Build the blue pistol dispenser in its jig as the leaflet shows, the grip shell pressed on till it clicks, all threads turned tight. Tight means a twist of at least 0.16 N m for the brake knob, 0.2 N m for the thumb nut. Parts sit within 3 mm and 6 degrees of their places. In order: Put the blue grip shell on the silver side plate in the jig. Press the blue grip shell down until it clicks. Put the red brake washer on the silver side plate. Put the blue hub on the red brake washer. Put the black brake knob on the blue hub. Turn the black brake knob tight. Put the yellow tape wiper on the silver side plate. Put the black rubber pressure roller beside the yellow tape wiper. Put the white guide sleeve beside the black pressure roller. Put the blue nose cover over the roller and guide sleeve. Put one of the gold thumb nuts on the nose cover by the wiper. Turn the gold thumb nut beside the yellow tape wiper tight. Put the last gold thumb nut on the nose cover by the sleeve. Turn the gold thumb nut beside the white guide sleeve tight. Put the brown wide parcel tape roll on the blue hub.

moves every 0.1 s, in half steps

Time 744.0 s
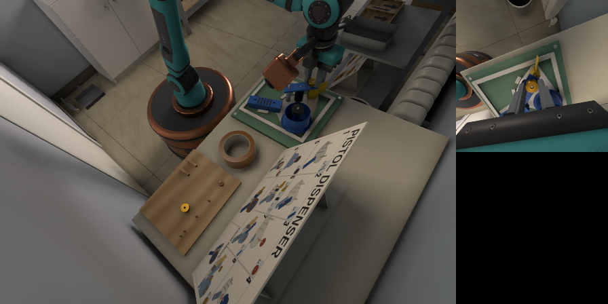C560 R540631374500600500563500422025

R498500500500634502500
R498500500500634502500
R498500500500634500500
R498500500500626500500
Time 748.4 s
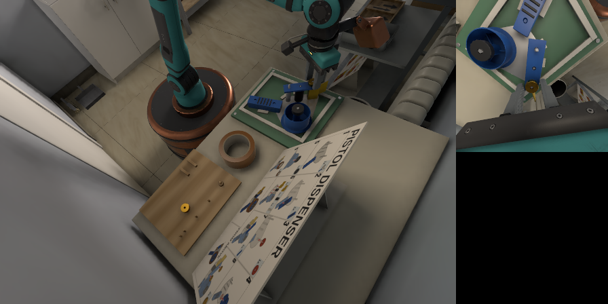C560 R540631374500600499455500589033

R498496500502354500500
R498496500502354500500
R498498500502354500500
R498498500502352500500
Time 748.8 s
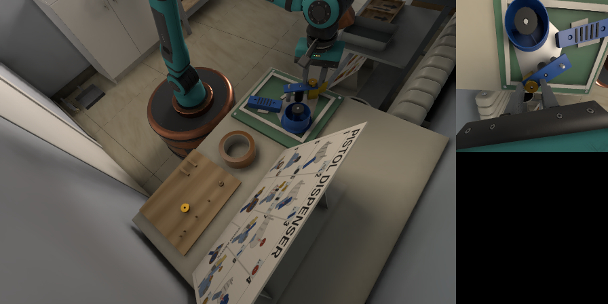C560 R540631374500600500404500527033

R498498500500352502500
R498498500500352502500
R500498502500358502500
R498496502500394500500
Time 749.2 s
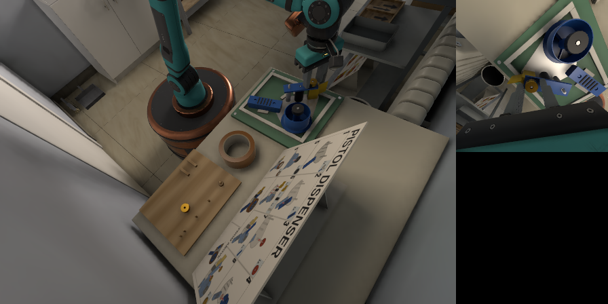C560 R540631374500600500414500448033

R498496502500440500500
hold
R498498500500494500467
hold
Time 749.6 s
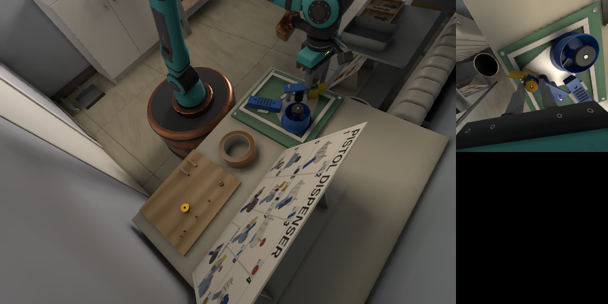C560 R540631374500600500425500434025

hold
hold
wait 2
R498498500500548500500
R498498500500594500500
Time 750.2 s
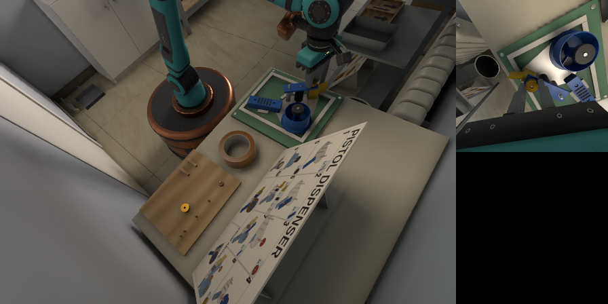C560 R540631374500600500418500443025

R498498500500632500500
R498498500500644500500
R498498500500646500500
R498498500500648500500
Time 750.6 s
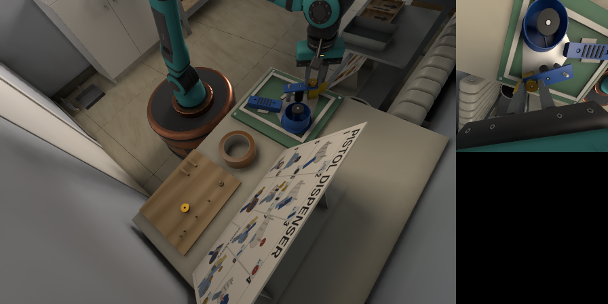C560 R540631375500600500402500518025

R498498500500648500500
R496498501498648500500
R496498501498648500500
R496498501498648500500
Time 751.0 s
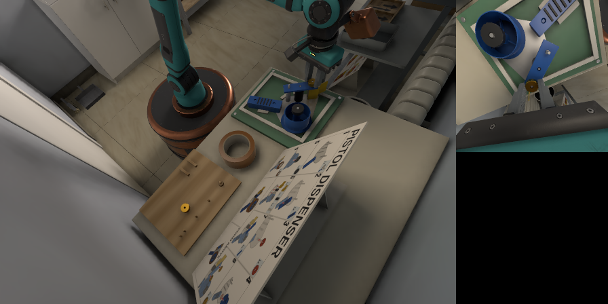C560 R540631375500600500447500585025

R498498500498650500500
R498498498498650500500
R498498500498648500500
R498498500498648500500
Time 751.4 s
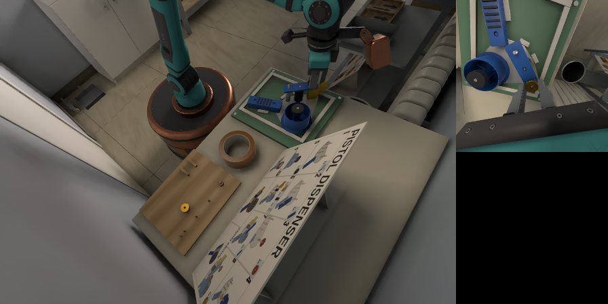C560 R540631374500600500528500596025

R496498501498646500500
R496498501498648500500
R496498501498648500500
R498498500498648502500
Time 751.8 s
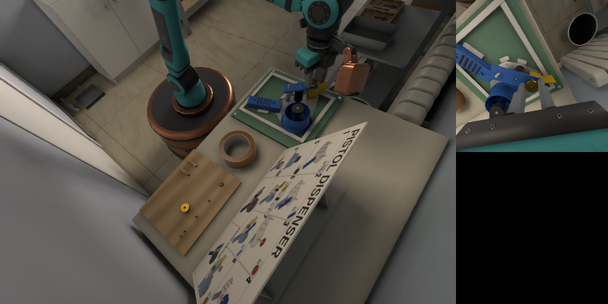C560 R540631374500600500590500544025

R498498500498648502500
R498498500498646502500
R498498500498646502500
R498498500500646502500
